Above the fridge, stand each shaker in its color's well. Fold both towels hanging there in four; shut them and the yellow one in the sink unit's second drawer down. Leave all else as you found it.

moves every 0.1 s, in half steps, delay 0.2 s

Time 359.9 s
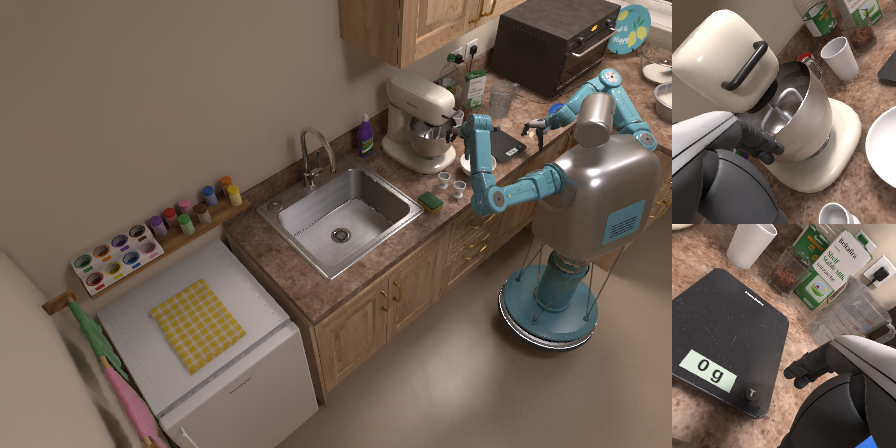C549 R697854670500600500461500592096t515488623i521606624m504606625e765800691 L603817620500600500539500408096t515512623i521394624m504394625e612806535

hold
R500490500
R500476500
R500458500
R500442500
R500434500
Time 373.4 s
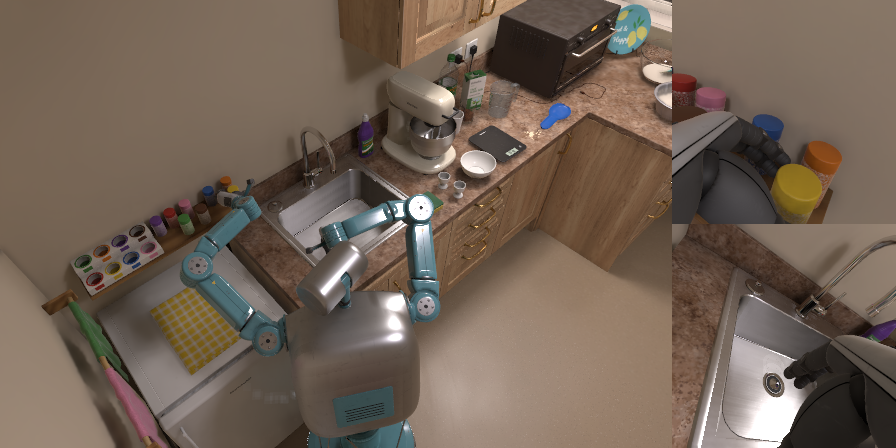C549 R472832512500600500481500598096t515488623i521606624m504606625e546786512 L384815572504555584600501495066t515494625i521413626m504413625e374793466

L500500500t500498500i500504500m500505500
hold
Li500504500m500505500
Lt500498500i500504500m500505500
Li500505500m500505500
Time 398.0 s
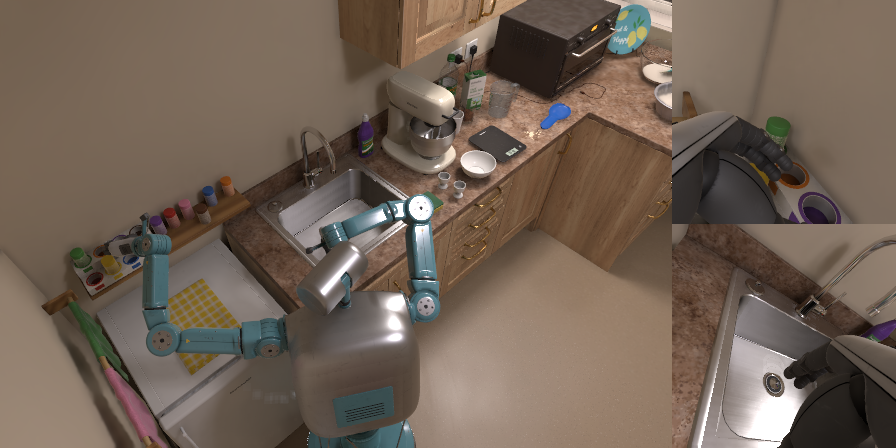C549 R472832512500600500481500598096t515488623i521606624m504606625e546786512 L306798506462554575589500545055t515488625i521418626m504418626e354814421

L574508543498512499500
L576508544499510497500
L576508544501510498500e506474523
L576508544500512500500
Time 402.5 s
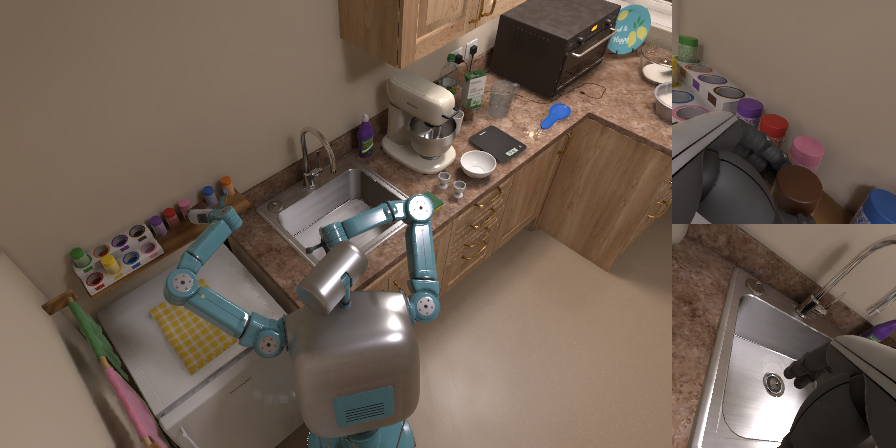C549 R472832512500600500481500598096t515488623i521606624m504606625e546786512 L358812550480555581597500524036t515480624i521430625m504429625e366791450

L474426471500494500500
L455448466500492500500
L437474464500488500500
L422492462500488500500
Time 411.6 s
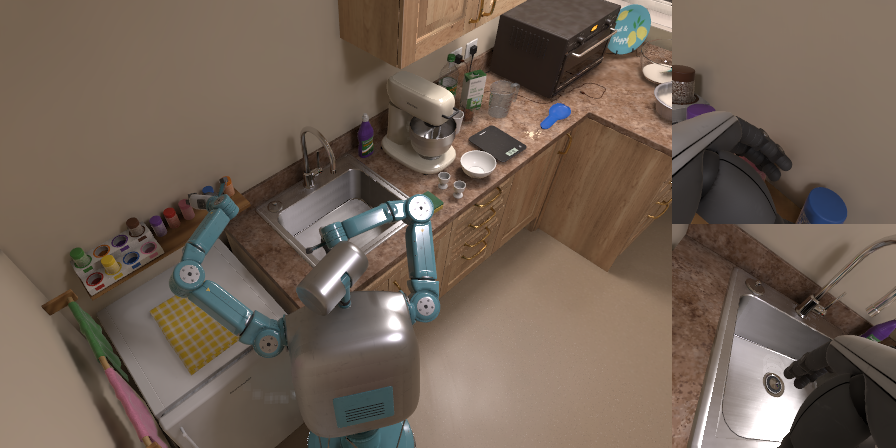C549 R472832512500600500481500598096t515488623i521606624m504606625e546786512 L361808563491555583599501510056t515488624i521418625m504418625e370788455

L497518519
L496518521
L498516522
L498516522e503514521
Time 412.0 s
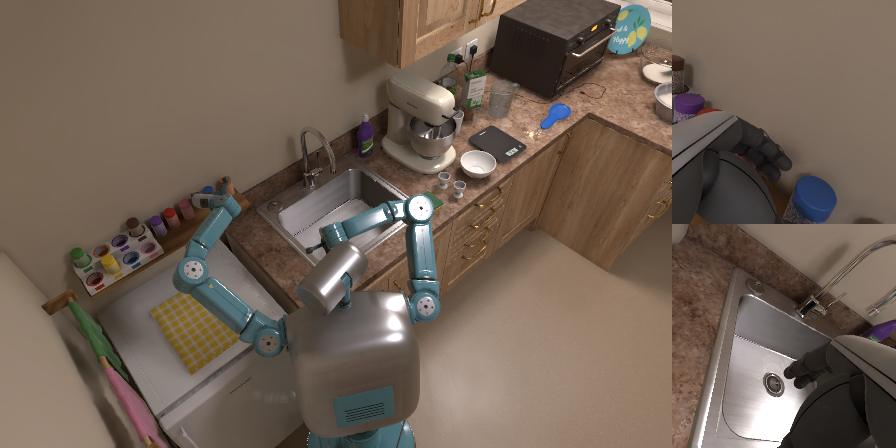C549 R472832512500600500481500598096t515488623i521606624m504606625e546786512 L361811567491555583599500510056t515488624i521418625m504418625e372789459

L496516521e500520522
L497518519
L499510513
hold
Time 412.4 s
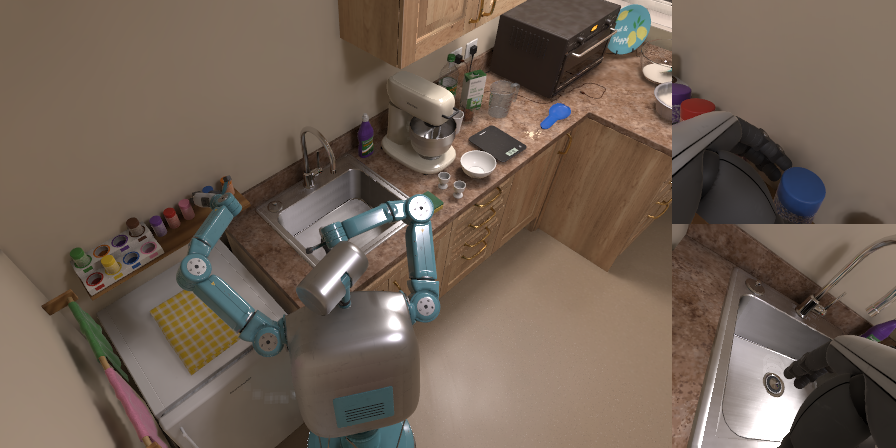C549 R472832512500600500481500598096t515488623i521606624m504606625e546786512 L360815572491555583599500510056t515488624i521418625m504418625e373792464

hold
hold
L500502500t500497500i500503500m500503500
Lt500495500i500505500m500505500
Lt500495500i500505500m500505500
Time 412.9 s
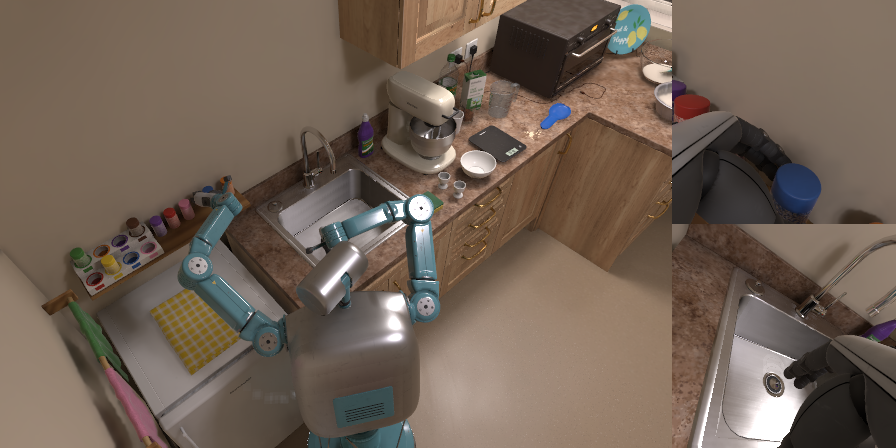C549 R472832512500600500481500598096t515488623i521606624m504606625e546786512 L360816573491555583599500510056t515488624i521418625m504418625e373793465

Lt500495500i500505500m500505500
Lt500496500i500505500m500505500
Lt500496500i500505500m500505500
Lt500496500i500505500m500505500
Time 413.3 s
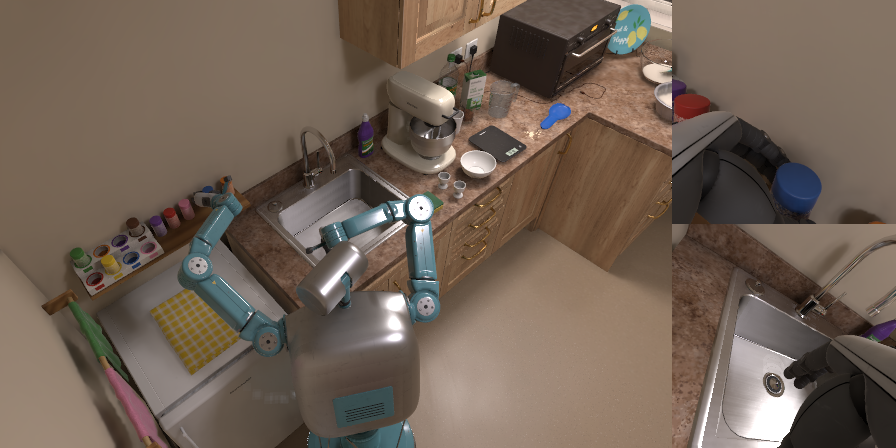C549 R472832512500600500481500598096t515488623i521606624m504606625e546786512 L360816573491555583599500510045t515483625i521423625m504423625e373793465

Lt500496500i500505500m500505500
Lt500498500i500502500m500501500
Lt501493499i500504499m500501499
Lt501487497i500506498m500503498
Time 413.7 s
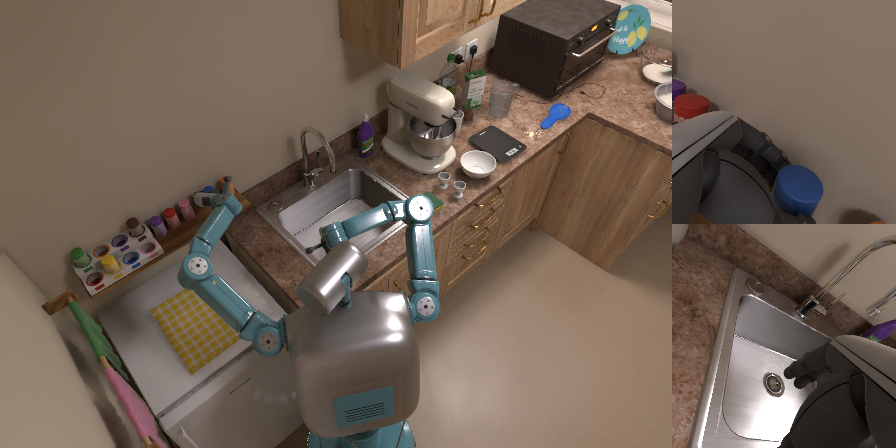C549 R472832512500600500481500598096t515488623i521606624m504606625e546786512 L360816573491555583599500510037t515481625i521429626m504429626e373793465

Lt501486497i500508498
Lt501486497i500509498m500505499
hold
Lm500506499
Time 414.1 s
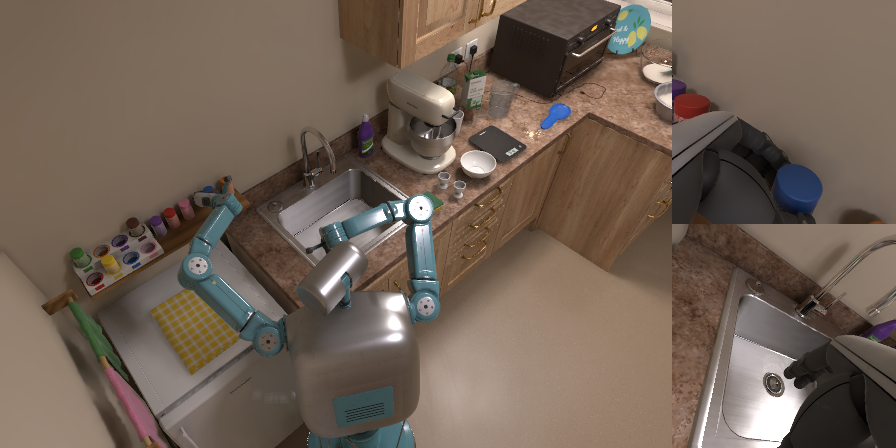C549 R472832512500600500481500598096t515488623i521606624m504606625e546786512 L360816573491555583599500510036t515479624i521429625m504428625e373793465

hold
hold
L501484498
L503468495
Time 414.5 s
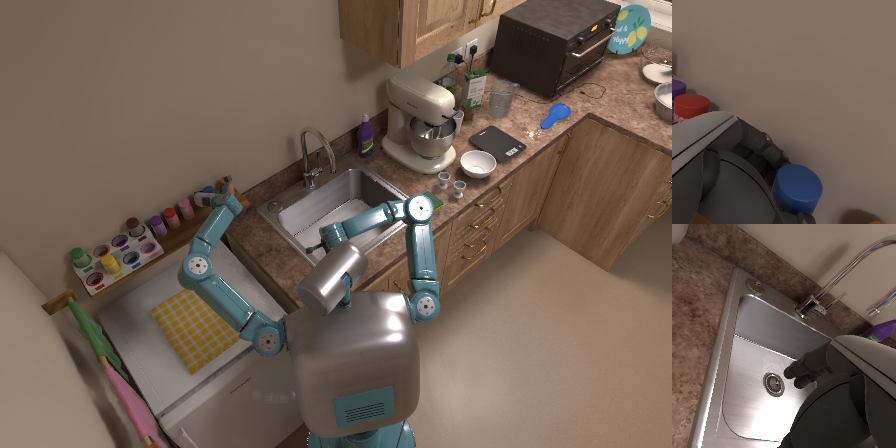C549 R472832512500600500481500598096t515488623i521606624m504606625e546786512 L360816573491555583599500510035t515479624i521429625m504429625e373793465

L507452481500496500500
L513446465500494500500
L519448453500492500500
L520454444501488498500
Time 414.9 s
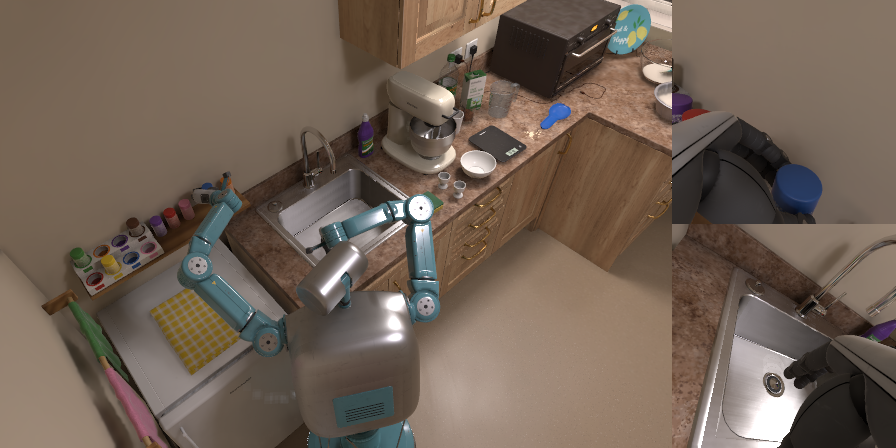C549 R472832512500600500481500598096t515488623i521606624m504606625e546786512 L361808570490555583599500512035t515479624i521429625m504429625e374790464

L517458440500488500500
L507462441500488500500
L484474444500486500500
L460486448500484500500
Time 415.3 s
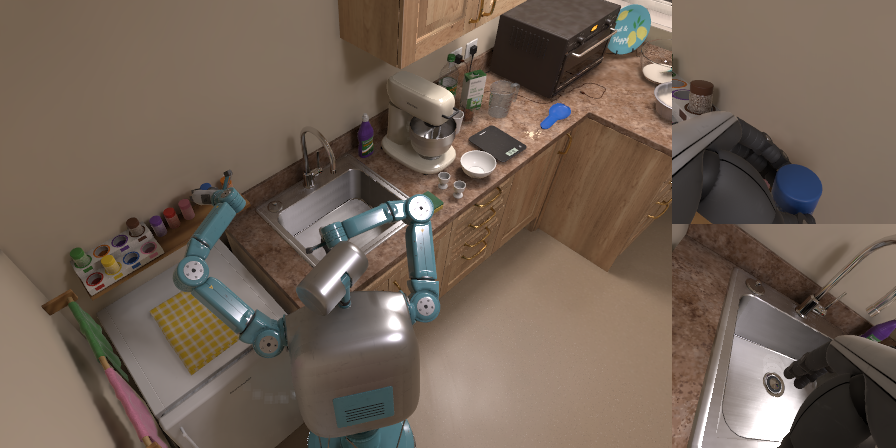C549 R472832512500600500481500598096t515488623i521606624m504606625e546786512 L365799558484555582598500519035t515479624i521429625m504429625e374785457

L446494451500482500500
L442496450500482500500
L443496449500482500500
L443496449500484500500
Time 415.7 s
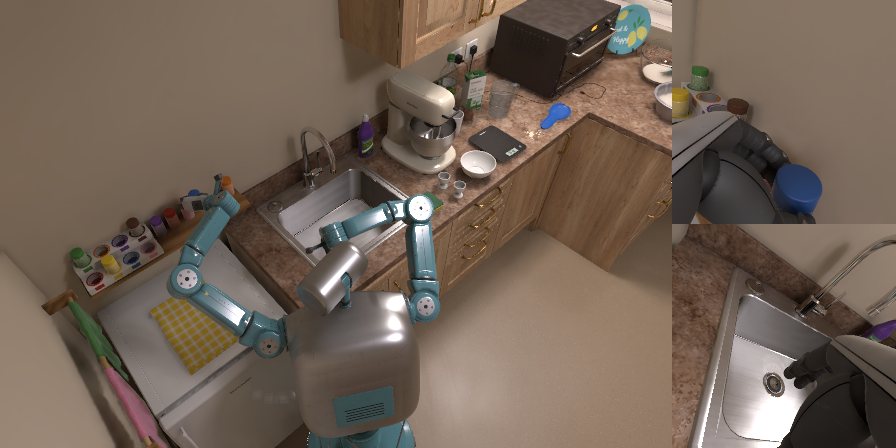C549 R472832512500600500481500598096t515488623i521606624m504606625e546786512 L355796547474554580595500531035t515479624i521429625m504429625e371784450

L443494451500484500500e480518473
L442496450500482500500
L442496450500482500500
L442496450500482500500
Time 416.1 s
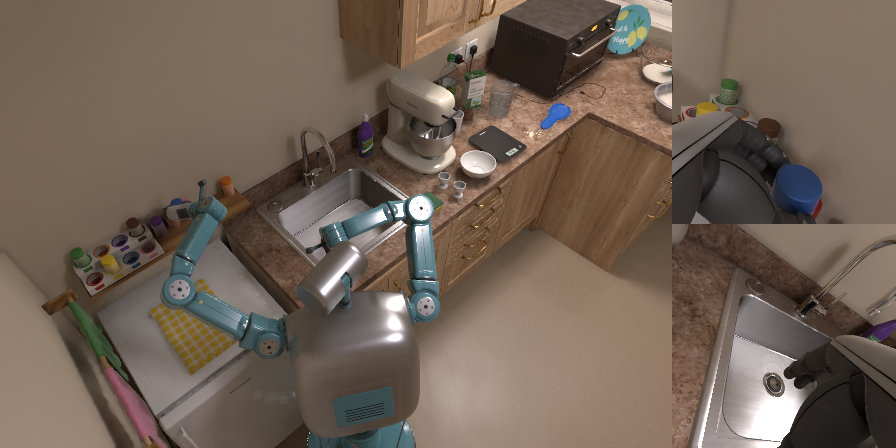C549 R472832512500600500481500598096t515488623i521606624m504606625e546786512 L343795536464554576591500542035t515479624i521429625m504429625e366787444

L442494450500482500500
L443494451500484500500
L443496451500484500500
L442496450500482500500
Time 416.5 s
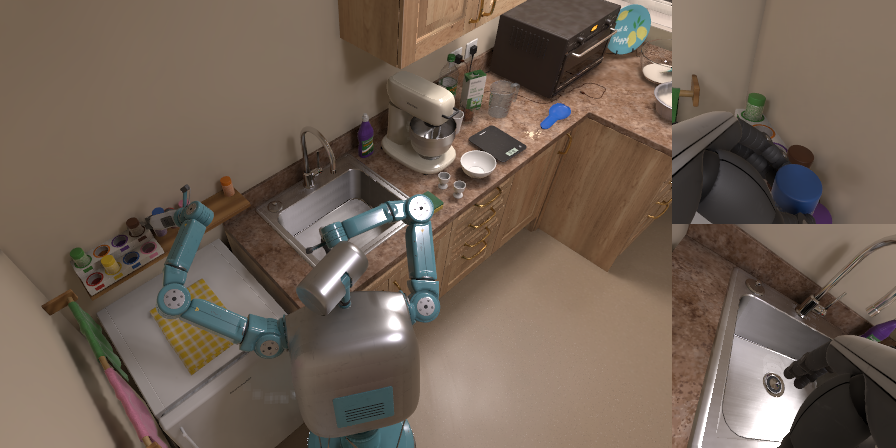C549 R472832512500600500481500598096t515488623i521606624m504606625e546786512 L329794525455554571584500554035t515479624i521429625m504429625e363791438

L442496450500482500500
L442494450500482500500
L443498451500482500500
L444502454502482501500
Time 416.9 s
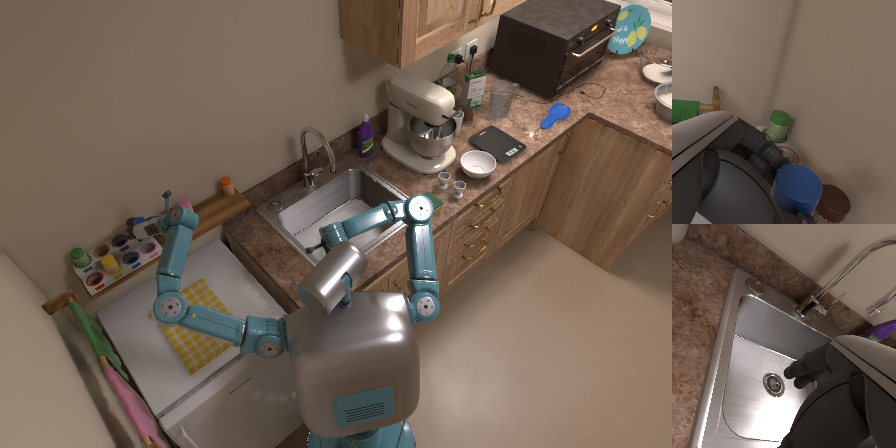C549 R472832512500600500481500598096t515488623i521606624m504606625e546786512 L317793515447554565577499564035t515479624i521429625m504429625e361794433

L446516463501482503500
L452532471500484500500
L472546484500490500500
L490552493
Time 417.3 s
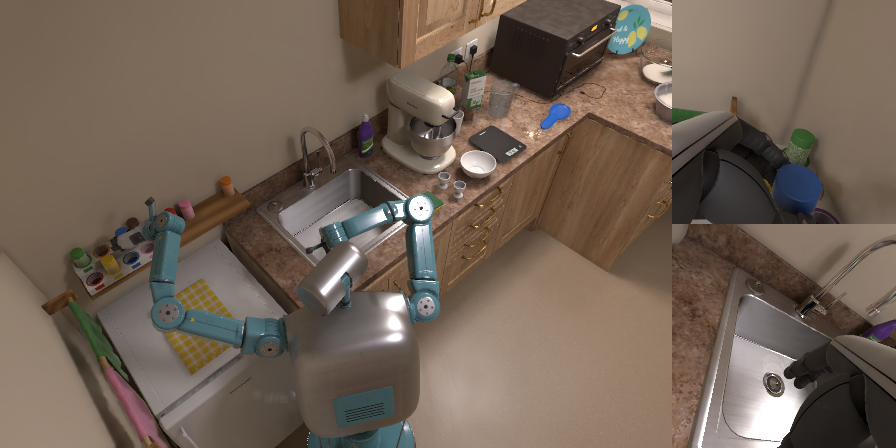C549 R472832512500600500481500598096t515488623i521606624m504606625e546786512 L304795505438554558568500573035t515479624i521429625m504429625e359797430

L498542499
L500528500
L502514501
hold
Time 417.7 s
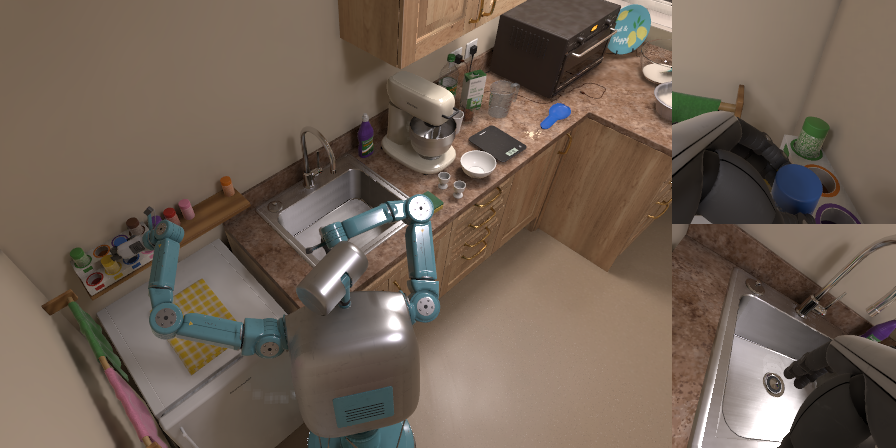C549 R472832512500600500481500598096t515488623i521606624m504606625e546787512 L301804504437554556566500575035t515479624i521429625m504429625e357802429

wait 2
L500500500
L501502498
L503506499
L502506501
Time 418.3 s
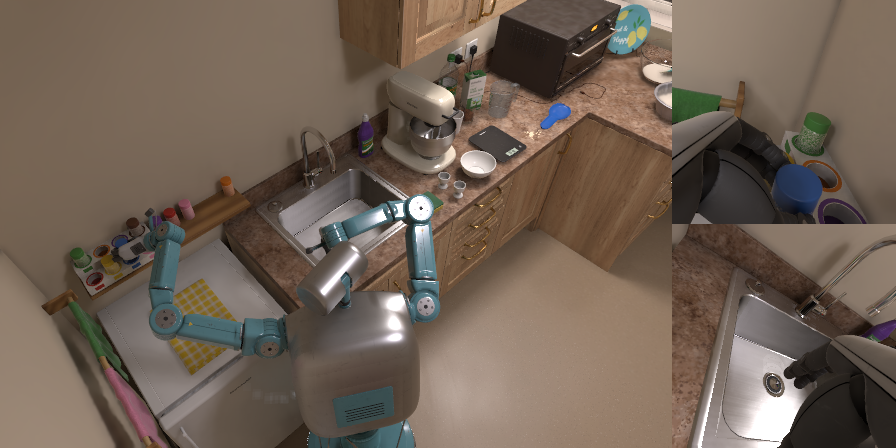C549 R472832512500600500481500598096t515488623i521606624m504606625e546786512 L302806504437554556566499575035t515479624i521429625m504429625e356803429

L500508500
L500508500
L500508500t500487497
L500510500
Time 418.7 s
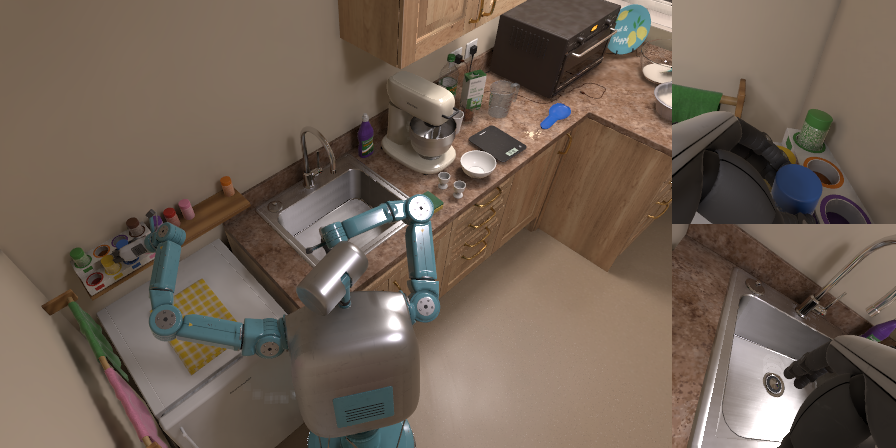C549 R472832512500600500481500598096t515488623i521606624m504606625e546786512 L302807504437554556566499575035t515479624i521429625m504429625e356804428

L500510500
L500510500
L500510500
L500510500
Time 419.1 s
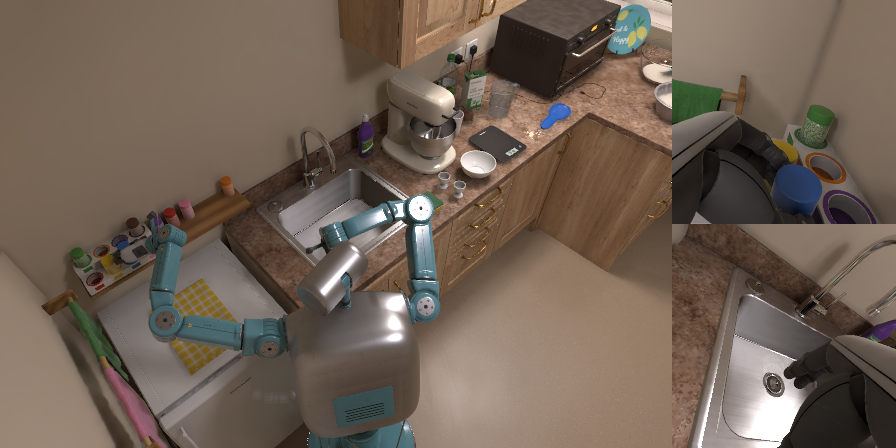C549 R472832512500600500481500598096t515488623i521606624m504606625e546786512 L302809504437554556566499575035t515479624i521429625m504429625e356805428

L500510500
L500510500
L500508500
L501508498
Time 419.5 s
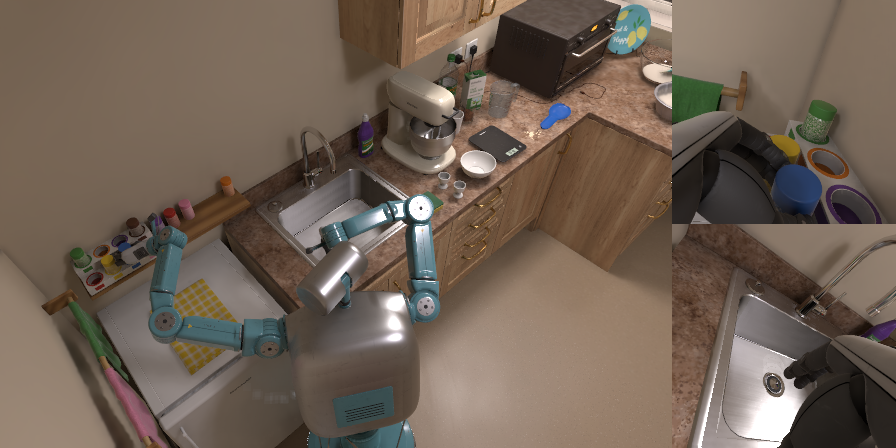C549 R472832512500600500481500598096t515488623i521606624m504606625e546786512 L302812504437554556566499575035t515479624i521429625m504429625e355806428

L501510498
L500510500
L500510500
L500508500
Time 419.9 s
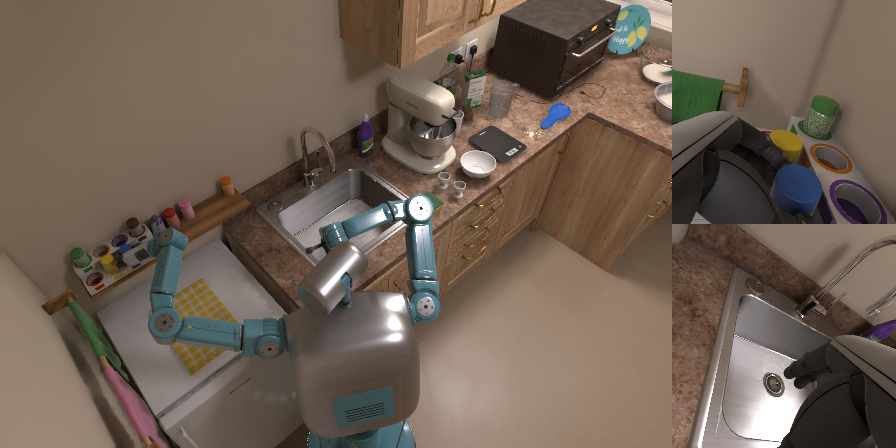C549 R472832512500600500481500598096t515488623i521606624m504606625e546786512 L302814504437554556566499575035t515479624i521429625m504429625e355807427

L500510500
L500500500
L500498500
hold
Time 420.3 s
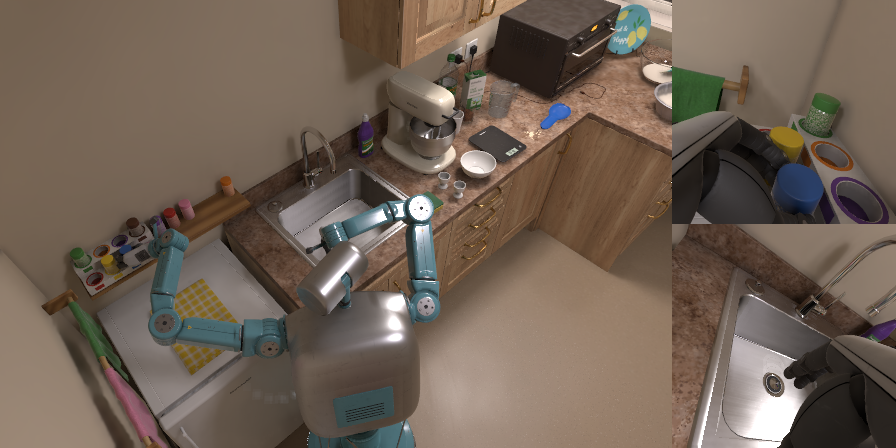C549 R472832512500600500481500598096t515488623i521606624m504606625e546786512 L302814504437553556566500575035t516479624i522429625m504429625e355808427

hold
hold
hold
Lt500491499i499506499m501504499
Lt500498500i500501500m500501500
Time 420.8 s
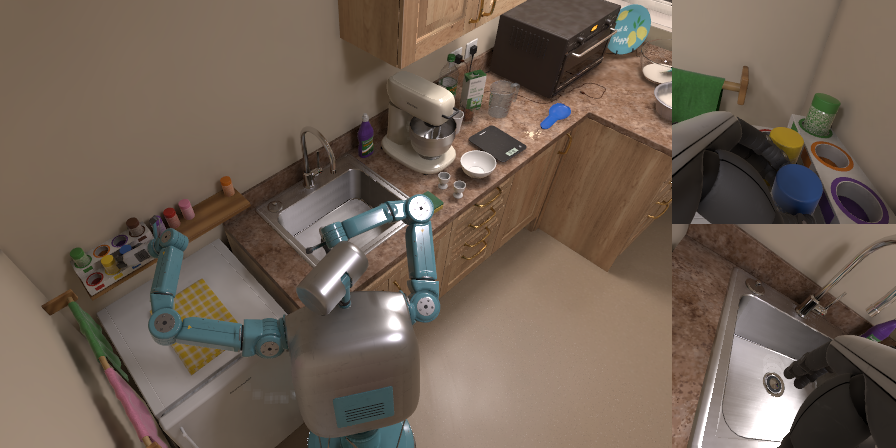C549 R472832512500600500481500598096t515488623i521606624m504606625e546787512 L302814504437554556566499575035t515479624i521429625m504429625e355808427

Lt500501500i500499500m500499500
Lt500501500i500498500m500498500
Lt500501500i500498500m500498500
Lt500502500i500498500m500497500
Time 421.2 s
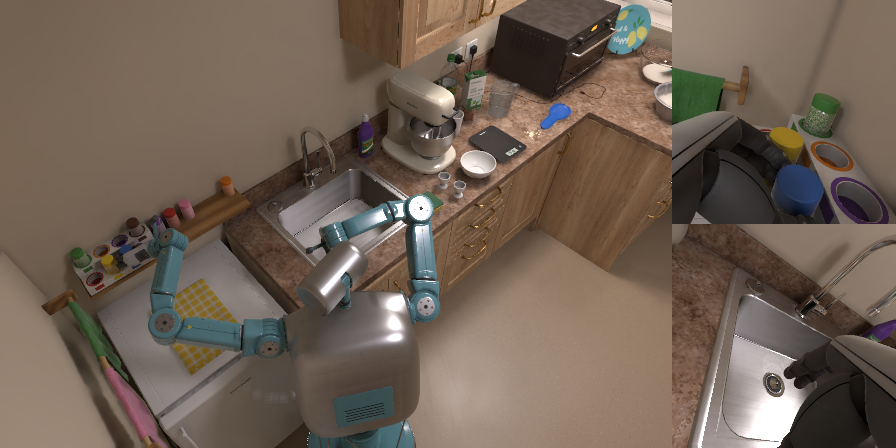C549 R472832512500600500481500598096t515488623i521606624m504606625e546786512 L302814504437554556566499575038t515481624i521428625m504428626e355808427

Lt500505500i500494500m500494500
hold
Lt500503500
hold
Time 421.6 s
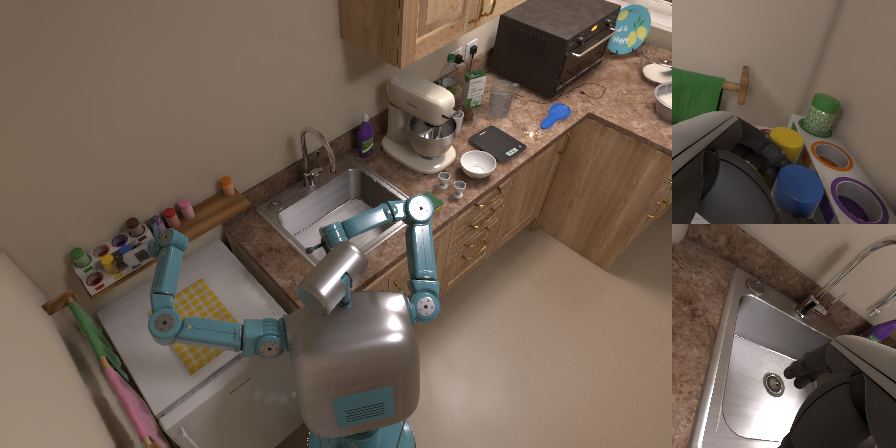C549 R472832512500600500481500598096t515488623i521606624m504606625e546786512 L302814504437554556566499575046t515484624i521423625m504423626e355808427

hold
hold
L502500501
hold
L501500503
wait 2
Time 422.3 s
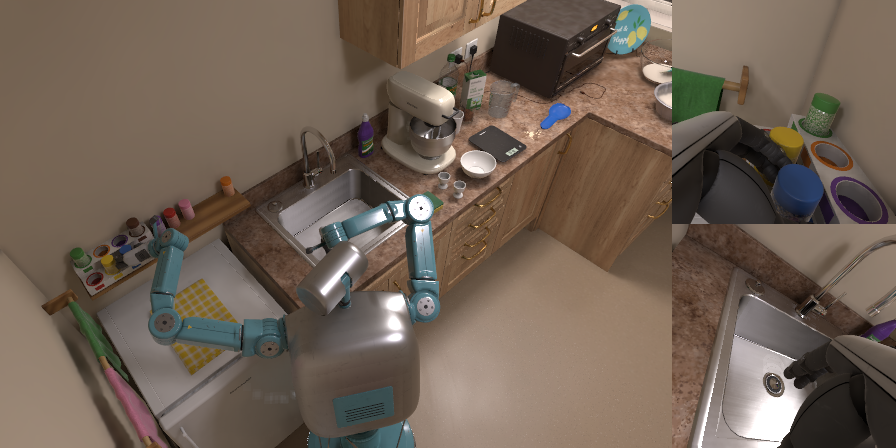C549 R472832512500600500481500598096t515488623i521606624m504606625e546786512 L302814504437554556566499575050t515486624i521421625m504421626e355808427

hold
L508488491
L521476482
L538462474
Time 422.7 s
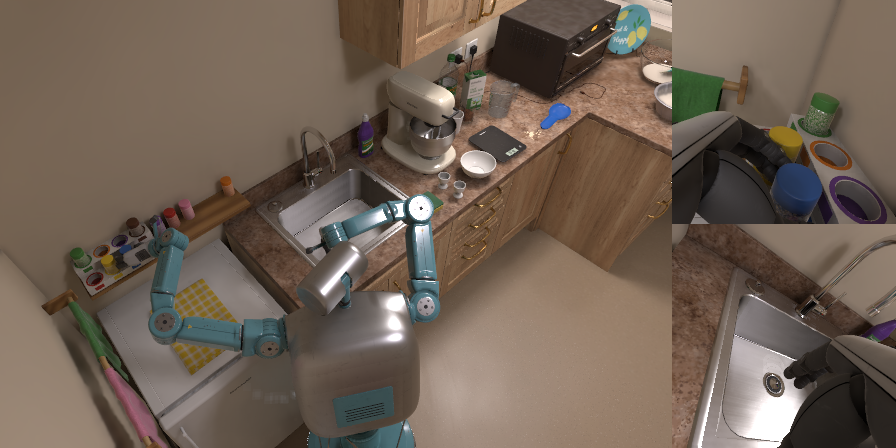C549 R472832512500600500481500598096t515488623i521606624m504606625e546786512 L302814504437554556566499575050t515486624i521421625m504421626e355807428

L550452475
L561456494
L566466519498504499500t500502500i500498500m500498500
L562480545498514499500t500503500i500497500m500497500
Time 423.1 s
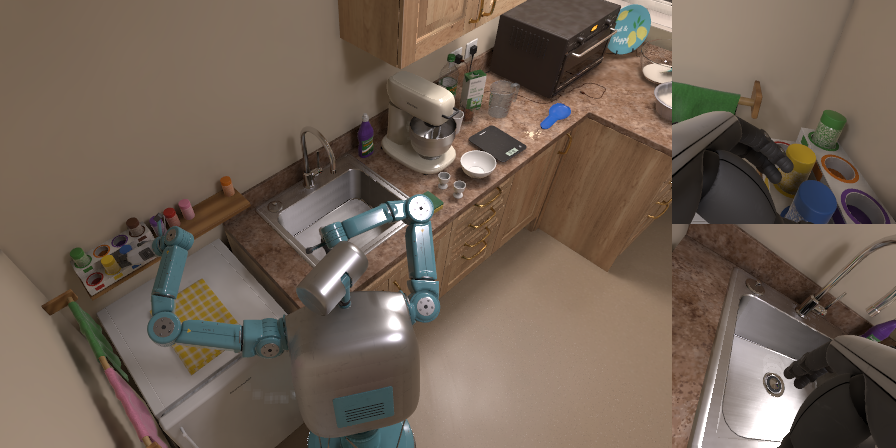C549 R472832512500600500481500598096t515488623i521606624m504606625e546786512 L311806499437554556566499575050t515486624i521421625m504421626e355807425

L555492559500522500500
L550498566500526500500
L551500569500528500500
L551498569500528500500
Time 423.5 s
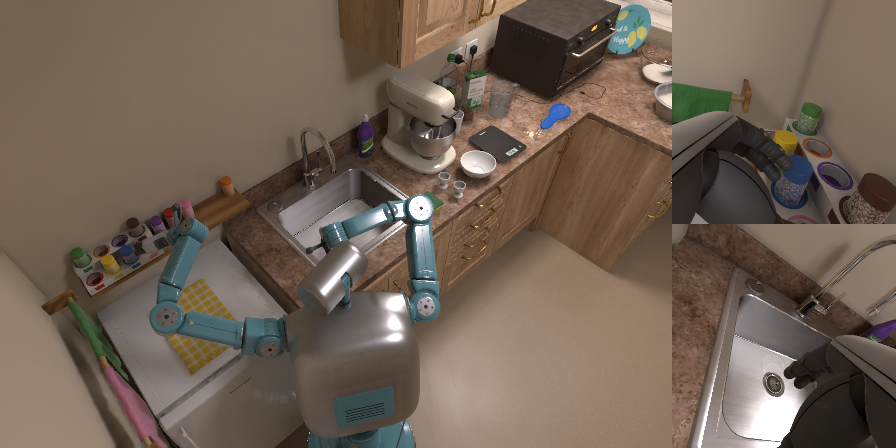C549 R472832512500600500481500598096t515488623i521606624m504606625e546786512 L324802509443554562574500567055t515488624i521418625m504418626e358799429

L549500568500528500500
L548500569500528500500
L548500569500528500500
L551500569500530500500
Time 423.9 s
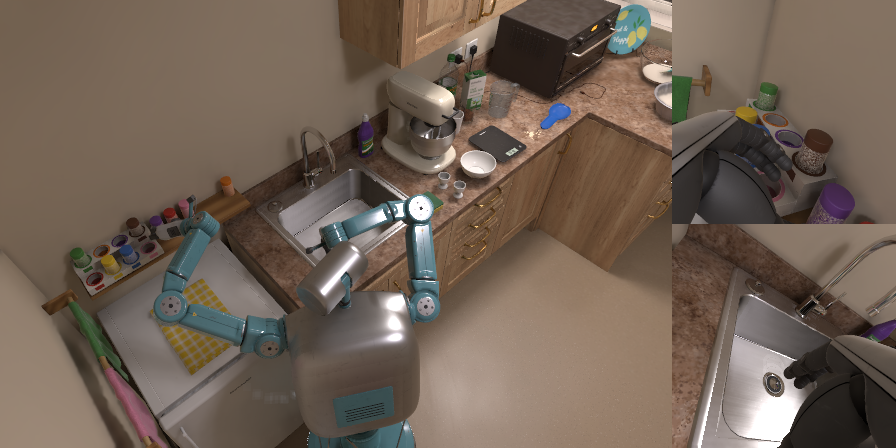C549 R472832512500600500481500598096t515488623i521606624m504606625e546786512 L335802524457554572586500551056t515489624i521418625m504418626e360794434

L551500569500528500500
L548500569500528500500
L548500569500528500500
L548500569500528500500
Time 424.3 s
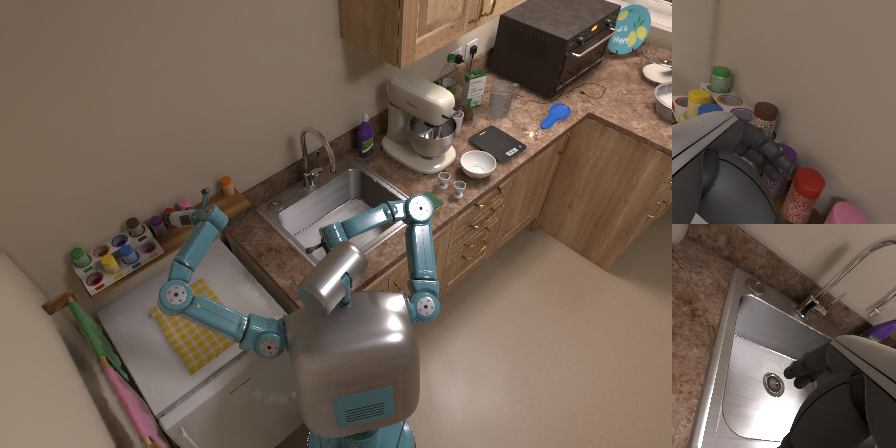C549 R472832512500600500481500598096t515488623i521606624m504606625e546786512 L347802539473554579595500532056t515489624i521418625m504418626e364791441

L548500569500528500500
L550498570500528500500
L551500569501528498500
L549504568501526498500
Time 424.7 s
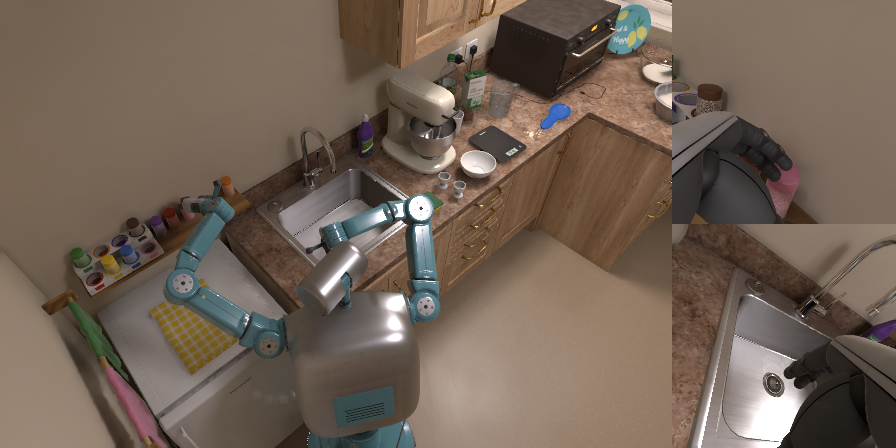C549 R472832512500600500481500598096t515488623i521606624m504606625e546786512 L358802555489555583599500512056t515489624i521418625m504418626e367788448

L546510565500522500500
L541520558
L535528549500504500500
L526526533e512514534
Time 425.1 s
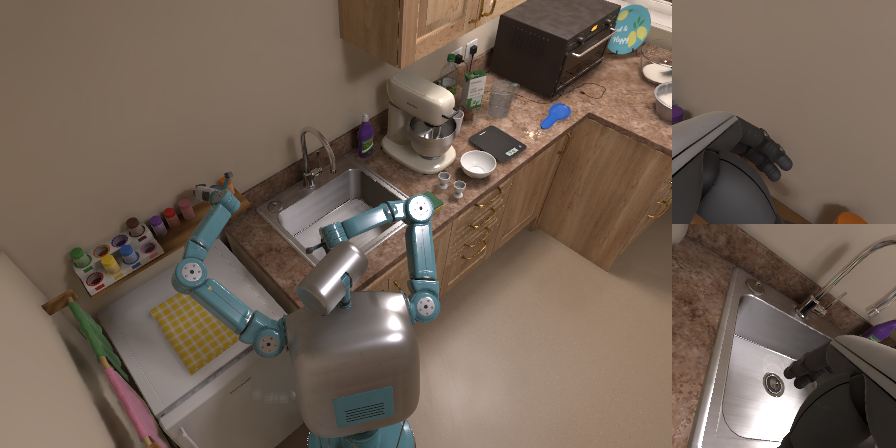C549 R472832512500600500481500598096t515488623i521606624m504606625e546786512 L369803569504555583600500495056t515489624i521418625m504418626e372787457

L516518523e504518524
L507514519e502516518
L503516521e502518518
L502518523e502518518
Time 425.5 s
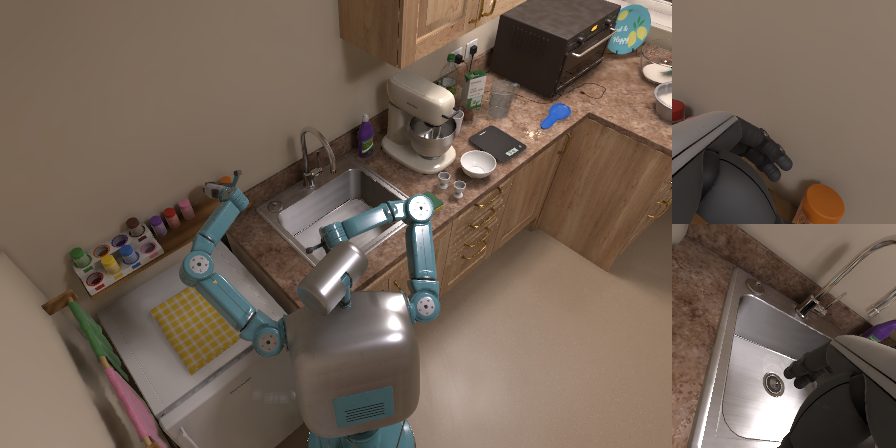C549 R472832512500600500481500598096t515488623i521606624m504606625e546786512 L374808576505555583600500494056t515489624i521418625m504418626e376789465

L500518522e504516517
L500516522e506516520
L500516522e504520519
L500518522
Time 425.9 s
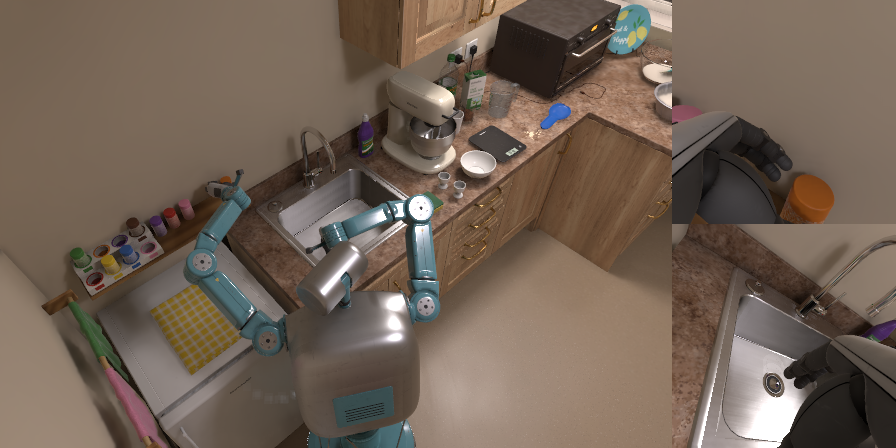C549 R472832512500600500481500598096t515488623i521606624m504606625e546786512 L375812580505555583600500494056t515489624i521418625m504418626e377793469

L501516520
L501510513
hold
hold
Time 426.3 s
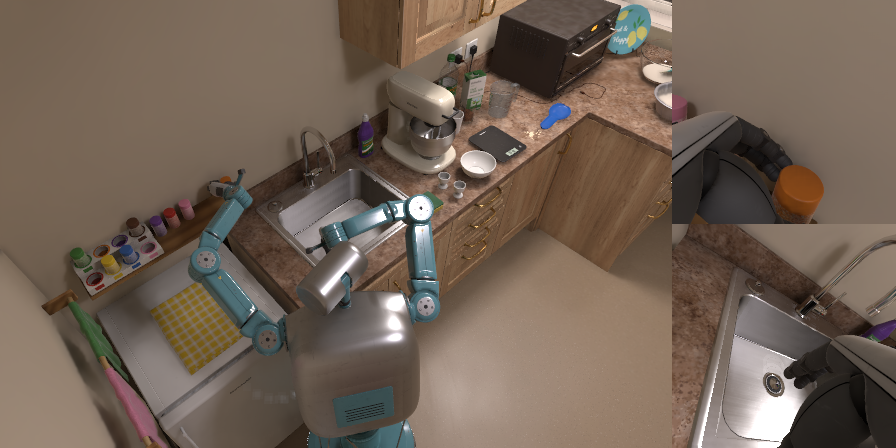C549 R472832512500600500481500598096t515488623i521606624m504606625e546786512 L375815585505555583600500494056t515489624i521418625m504418626e378796474

hold
Lt500494500i500505500m500505500
hold
Li500505500m500505500
Lt500496500i500505500m500505500
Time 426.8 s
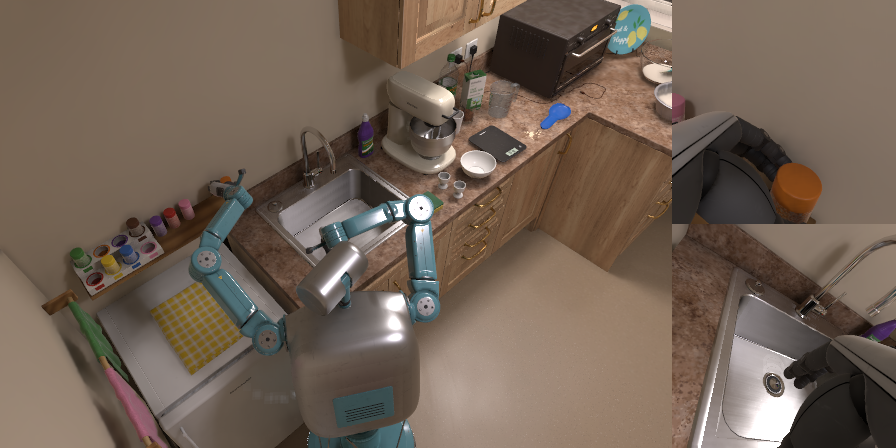C549 R472832512500600500481500598096t515488623i521606624m504606625e546786512 L375816585505555583600500494051t515486624i521421625m504421626e379796474

Lt500496500i500505500m500505500
Lt500496500i500505500m500505500
Lt500496500i500505500m500506500
Lt500501500i500501500m500506500
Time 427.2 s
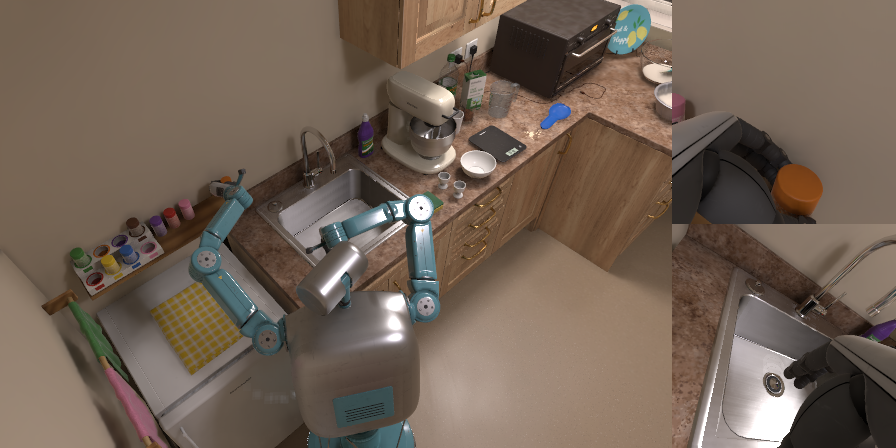C549 R472832512500600500481500598096t515488623i521606624m504606625e546786512 L375816585505555583600500494039t515481624i521427625m504427626e379796474

Lt500495499i500502499m500501499
Lt501489498i500505499m500501499
Lt501484497i499508498m500502498
Lt501486498m500504499
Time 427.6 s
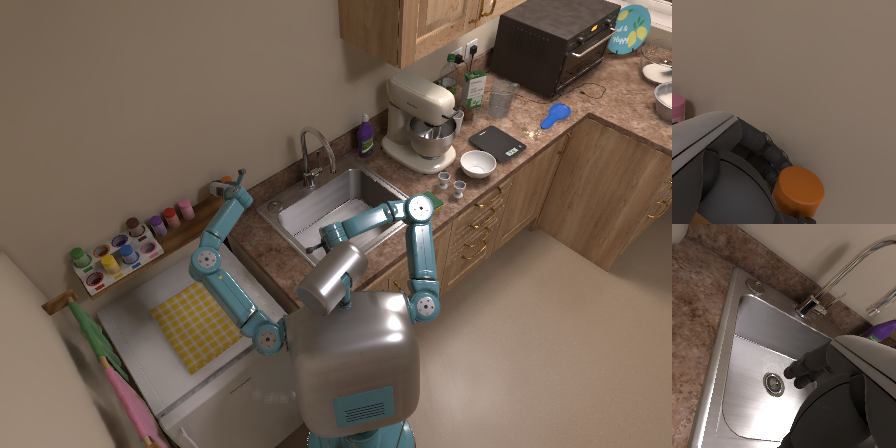C549 R472832512500600500481500598096t515488623i521606624m504606625e546786512 L375816585505555583600500494037t515481624i521429625m504429626e379796474

Li499509498m500505498
hold
Lt501487497
hold
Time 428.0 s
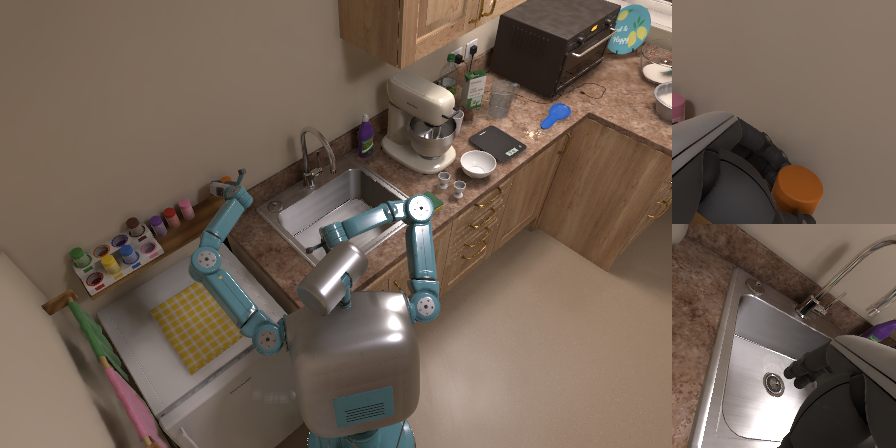C549 R472832512500600500481500598096t515488623i521606624m504606625e546786512 L375816585505555583600500494035t515479624i521429625m504429625e379796474

hold
L501484498
L503468495
L507452481502498501500
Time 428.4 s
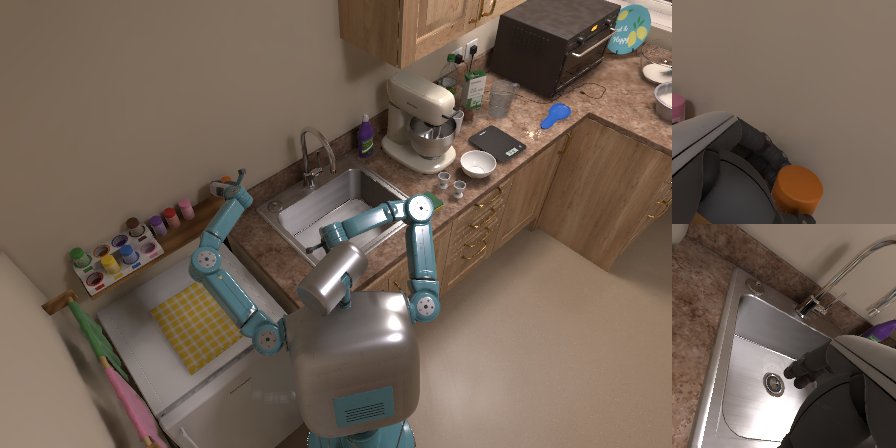C549 R472832512500600500481500598096t515488623i521606624m504606625e546786512 L375815585505555583600500494035t515479624i521429625m504429625e379796474

L514446464500492500500
L519444448500488500500
L523450439500486500500
L515458436500486500500
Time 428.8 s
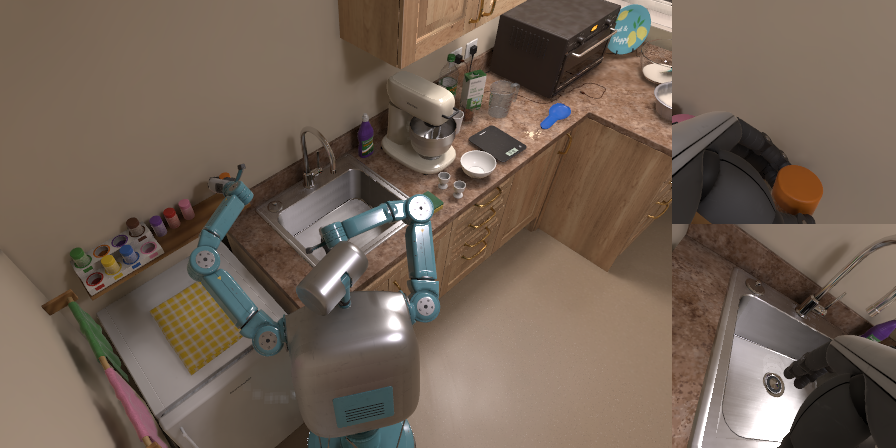C549 R472832512500600500481500598096t515488623i521606624m504606625e546786512 L377805579501555584600500498035t515479624i521429625m504429625e379792472

L501466439500486500500
L475478443500486500500
L454490446500486500500
L441496448500486500500
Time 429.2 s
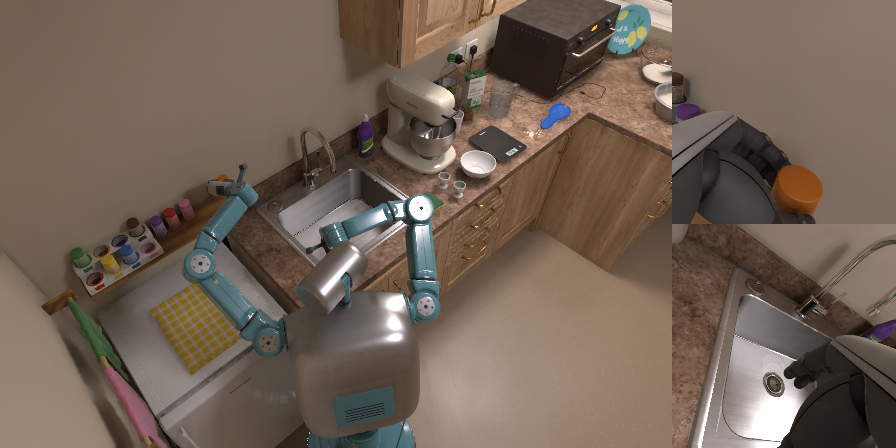C549 R472832512500600500481500598096t515488623i521606624m504606625e546786512 L378797566493554584600500508035t515479624i521429625m504429625e378786465

L438498448498486499500
L437498450498486499500
L437496450500486500500
L438496448500486500500
